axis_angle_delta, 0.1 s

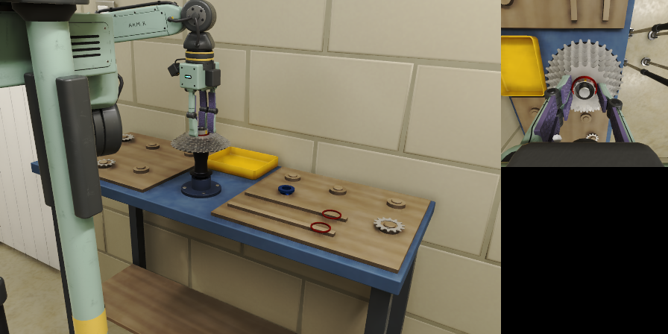R 566 12 163, 0 0 -100, -100 -1 0, 40. Base. Camera -208 -580 424, 81 47 -35, 51 -86 3

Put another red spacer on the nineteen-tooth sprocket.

position: 0.0 0.0 0.0; gripper: 5.5
